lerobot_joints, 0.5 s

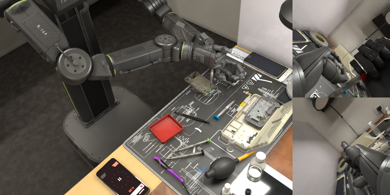R joints 50 1 -86 75 136 46 7, 564 207 163, 40 91 -4, 92 -40 -1, 0, tips 46 84 65, 19 39 47, 4 38 45, -11 35 39, -24 37 53. L joints 7 16 -12 82 134 -9 -27, 603 160 85, 58 -82 0, -82 -58 0, 12, tips 14 -22 91, 15 -57 92, 5 -37 62, -9 -33 56, -18 -33 50. Torso joints 706. Base. Camera 937 -415 763, -53 39 -75, 69 72 -11
{"right_j1.pos": 49.6, "right_j2.pos": 1.0, "right_j3.pos": -86.0, "right_j4.pos": 74.6, "right_j5.pos": 135.6, "right_j6.pos": 45.7, "right_j7.pos": 7.4, "right_grip.pos": 0, "right_thumb_x.pos": 45.6, "right_thumb_y.pos": 84.2, "right_thumb_z.pos": 65.2, "right_index_x.pos": 19.3, "right_index_y.pos": 39.1, "right_index_z.pos": 47.3, "right_middle_x.pos": 4.0, "right_middle_y.pos": 37.6, "right_middle_z.pos": 44.8, "right_ring_x.pos": -10.9, "right_ring_y.pos": 35.3, "right_ring_z.pos": 39.2, "right_little_x.pos": -23.9, "right_little_y.pos": 36.6, "right_little_z.pos": 53.2, "left_j1.pos": 7.0, "left_j2.pos": 15.5, "left_j3.pos": -12.3, "left_j4.pos": 82.0, "left_j5.pos": 133.7, "left_j6.pos": -9.1, "left_j7.pos": -27.3, "left_grip.pos": 15, "left_thumb_x.pos": 14.4, "left_thumb_y.pos": -21.8, "left_thumb_z.pos": 90.6, "left_index_x.pos": 14.6, "left_index_y.pos": -56.9, "left_index_z.pos": 91.6, "left_middle_x.pos": 5.1, "left_middle_y.pos": -36.5, "left_middle_z.pos": 62.3, "left_ring_x.pos": -8.6, "left_ring_y.pos": -33.4, "left_ring_z.pos": 55.8, "left_little_x.pos": -18.2, "left_little_y.pos": -33.1, "left_little_z.pos": 50.3, "t1.pos": 706.0, "forward.pos": 0.0, "left.pos": 0.0, "turn_left.pos": 0.0}

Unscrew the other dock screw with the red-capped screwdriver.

{"right_j1.pos": 49.5, "right_j2.pos": 0.9, "right_j3.pos": -85.9, "right_j4.pos": 74.1, "right_j5.pos": 135.1, "right_j6.pos": 45.4, "right_j7.pos": 7.9, "right_grip.pos": 0, "right_thumb_x.pos": 45.7, "right_thumb_y.pos": 84.3, "right_thumb_z.pos": 65.2, "right_index_x.pos": 19.9, "right_index_y.pos": 41.1, "right_index_z.pos": 47.2, "right_middle_x.pos": 4.0, "right_middle_y.pos": 39.7, "right_middle_z.pos": 44.4, "right_ring_x.pos": -11.0, "right_ring_y.pos": 36.6, "right_ring_z.pos": 38.6, "right_little_x.pos": -24.1, "right_little_y.pos": 37.5, "right_little_z.pos": 52.8, "left_j1.pos": 7.0, "left_j2.pos": 15.5, "left_j3.pos": -12.3, "left_j4.pos": 82.0, "left_j5.pos": 133.7, "left_j6.pos": -9.1, "left_j7.pos": -27.3, "left_grip.pos": 16, "left_thumb_x.pos": 14.4, "left_thumb_y.pos": -21.6, "left_thumb_z.pos": 90.7, "left_index_x.pos": 13.8, "left_index_y.pos": -57.6, "left_index_z.pos": 91.3, "left_middle_x.pos": 5.1, "left_middle_y.pos": -36.6, "left_middle_z.pos": 62.5, "left_ring_x.pos": -8.7, "left_ring_y.pos": -33.9, "left_ring_z.pos": 55.4, "left_little_x.pos": -17.8, "left_little_y.pos": -32.7, "left_little_z.pos": 49.9, "t1.pos": 706.0, "forward.pos": 0.1, "left.pos": 0.0, "turn_left.pos": 0.0}
